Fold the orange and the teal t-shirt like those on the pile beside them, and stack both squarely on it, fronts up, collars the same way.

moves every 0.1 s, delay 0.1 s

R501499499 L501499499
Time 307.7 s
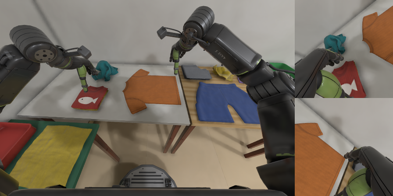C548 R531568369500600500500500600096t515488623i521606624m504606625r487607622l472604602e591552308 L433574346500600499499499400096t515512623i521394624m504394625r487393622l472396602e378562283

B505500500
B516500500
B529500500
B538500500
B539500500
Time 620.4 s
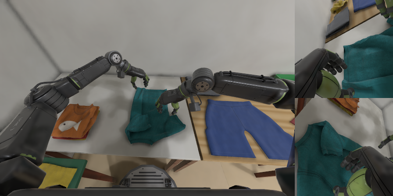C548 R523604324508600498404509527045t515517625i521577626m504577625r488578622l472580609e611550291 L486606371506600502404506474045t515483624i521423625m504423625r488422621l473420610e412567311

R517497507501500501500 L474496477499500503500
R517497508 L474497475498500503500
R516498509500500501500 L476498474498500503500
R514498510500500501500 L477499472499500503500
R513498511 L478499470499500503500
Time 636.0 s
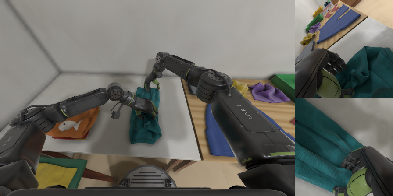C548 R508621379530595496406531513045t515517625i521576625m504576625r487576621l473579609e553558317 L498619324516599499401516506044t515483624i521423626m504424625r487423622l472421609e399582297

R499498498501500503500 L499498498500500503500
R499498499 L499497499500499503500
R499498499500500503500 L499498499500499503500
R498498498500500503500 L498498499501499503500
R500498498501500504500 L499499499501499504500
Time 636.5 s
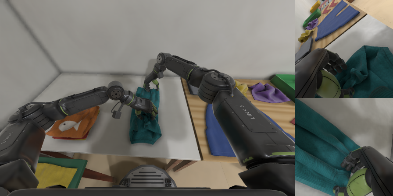C548 R507621379525597496404526513045t515517625i521576625m504576625r487577621l473579609e556559317 L497618323511599499401511504044t515483624i521424626m504424625r487423622l472421609e399579299

R500498498501500506500 L499499499500499504500
R501498499501501507500 L499499499500499505500
R499499499501501507500 L497499498500498506500
R499499499501501507500 L496499497500498507500
R498499498501501508500 L495500497500499508500
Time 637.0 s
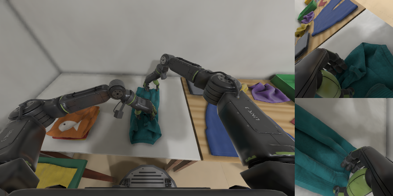C548 R506621379514599498402514514045t515517625i521576625m504576625r487577621l473579609e561561316 L495618323501600500400501501044t515483624i521424626m504424625r487423622l472421609e400577301

R497498498502501509500e512505498 L493500497500499508500
R495498499502501509500 L491499498500498507500
R494498499502501509500 L488499497500497507500
R491499499502501510500 L484499496500497506500
R490499499502501510500 L481498495500498505500
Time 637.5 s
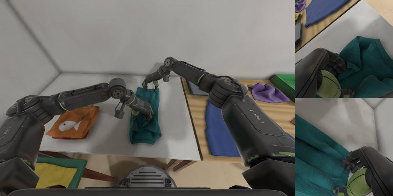C548 R502620379497600501401497516045t515517625i521576625m504576625r487577621l473579609e567564315 L489619322487599499401487497044t515483624i521424626m504424625r487423622l472421609e400573302

R489497498501501509500 L480498495500497505500
R490491497501502506500 L481496496500496503500
R492484497501503503500 L483493497500496501500
R497482496500503500500 L486488498500495500500
R502482495499503499500e508485501 L489484499500494498500
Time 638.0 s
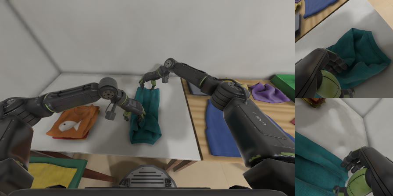C548 R497616379486599503403486520045t515517625i521576625m504576625r487577621l473579609e570567314 L479616320482598498402482491044t515483624i521424626m504424625r487423622l472421609e394570298

R506483495500503499500e510486501 L492484500500494497500
R510484496500503498500 L493485501501494497500
R512486495 L494485502501494497500
R514487495499502499500 L495485502500495497500
R515489495499503499500 L497486503500495498500
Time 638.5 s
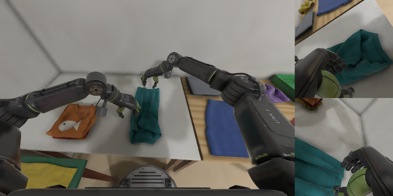C548 R501608377489599503404488525045t515517625i521576625m504576625r487577621l473579609e577560313 L474608321488599497403488479044t515483624i521424626m504424625r487423622l472421609e387567293

R514491496500502499500 L498488503501496498500
R509494497500501499500 L499493501
R503497498 L500497500500499500500
hold
hold
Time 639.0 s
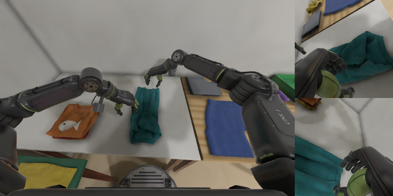C548 R506605375490600503404490528045t515517625i521576625m504576625r487577621l473579609e582557312 L473604323490599497404490474044t515483624i521424626m504424625r487423622l472421609e386565292

hold
hold
R501499499
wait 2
R506497493500501500500i500501500m500501500r500501500l500501500 L500499496500499499500t500501500i500499500m500499501r500499500l500499500
R512496486500502500500 L500499493499497498500
R515495482500502500500 L501499492499496498500m500499500
R515495481500503500500 L501499492500496498500
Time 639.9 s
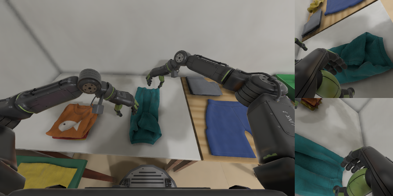C548 R509604372491600503405490529045t515517625i521577625m504577625r487577621l473580609e586557310 L473604321492600496405491472045t515483624i521423626m504423626r487422622l472420609e385565291

R515495480500503500500e524492487 L500500492500496498500e496496495
R515495478500503500500 L500500492499496498500e496499495
R514496477500504500500 L500500492499495498500e495502494
R514497475500504500500 L500500491499495497500e495501493
R512497473500503500500 L501501491498495497500
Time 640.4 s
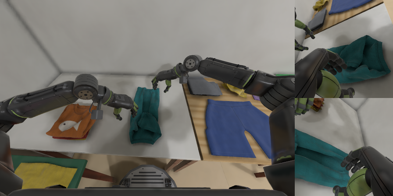C548 R517603360491600504407490536045t515517625i521577625m504577625r487577621l473580609e599553302 L473605317497600495407495463046t515483624i521423626m504423625r487422622l472420609e382565288

R509497472500504500500 L501501491498495497500
R506498472499504501500 L501501491499494497500
R503498471498504501500 L501501492499494497500
R501500468497505501500 L501501492499494497500
R499500467497506502500e513496486 L501501493499494497500
